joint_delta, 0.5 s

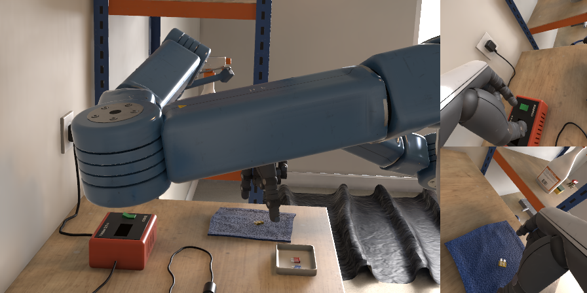R joints 49 13 -64 110 14 -114 83, 660 45 57, 0 0 -100, 94 -34 0, 99, tips 21 -15 175, 21 149 176, 8 62 106, -14 57 94, -30 56 84. L joints 63 67 -60 123 54 -77 54, 680 337 177, 0 0 -100, -100 0 0, 21, tips 21 -37 177, 22 -96 178, 9 -62 106, -14 -57 94, -31 -56 84. Torso joints 421. Camera -475 1171 589, 73 -64 -24, -66 -75 3

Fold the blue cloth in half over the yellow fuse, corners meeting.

R498516504514505511489478t500517501i500487502m500500500r500500500l500500500 L495479496483519546420499t500500500i499500500m500500500r500500500l501500500
